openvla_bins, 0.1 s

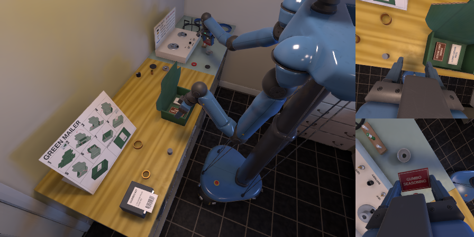R 256 -648 1560, 21 40 89, 70 57 -43, 76. L 9 -36 1031, -40 43 81, 38 -72 58, 60. Base. Camera 1003, 3 -62 -79

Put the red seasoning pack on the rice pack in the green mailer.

128 128 128 128 128 128 197 128 128 128 128 128 128 162 128 128 128
